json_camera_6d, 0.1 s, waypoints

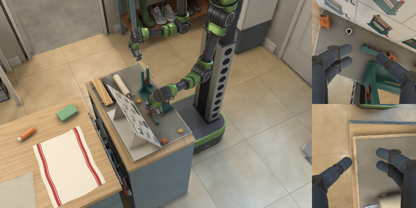R -145 -349 2344, 12 73 67, 54 52 -66, 39, tips 0 -29 145, 12 28 147, -12 28 146. L -14 56 1916, -2 67 75, -74 -51 44, 38, tips 0 28 146, 12 -27 147, -12 -27 147. Base. Camera 2571, -2 -62 -79
{"right": {"position": [-0.145, -0.349, 2.344], "rotation": [0.832, -0.444, 0.334, 0.543, 0.522, -0.658], "gripper": 0.039, "thumb": [0.000, -0.029, 0.145], "index": [0.012, 0.028, 0.147], "middle": [-0.012, 0.028, 0.146]}, "left": {"position": [-0.014, 0.056, 1.916], "rotation": [-0.672, 0.543, -0.504, -0.740, -0.511, 0.436], "gripper": 0.038, "thumb": [0.000, 0.028, 0.146], "index": [0.012, -0.027, 0.147], "middle": [-0.012, -0.027, 0.147]}, "base": [0.000, 0.000, 0.000]}

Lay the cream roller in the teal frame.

{"right": {"position": [-0.150, -0.341, 2.338], "rotation": [0.796, -0.475, 0.374, 0.595, 0.503, -0.627], "gripper": 0.051, "thumb": [0.000, -0.038, 0.145], "index": [0.012, 0.036, 0.147], "middle": [-0.012, 0.036, 0.146]}, "left": {"position": [-0.014, 0.057, 1.915], "rotation": [-0.672, 0.543, -0.504, -0.740, -0.511, 0.436], "gripper": 0.038, "thumb": [0.000, 0.028, 0.146], "index": [0.012, -0.027, 0.147], "middle": [-0.012, -0.027, 0.147]}, "base": [0.000, 0.000, 0.000]}
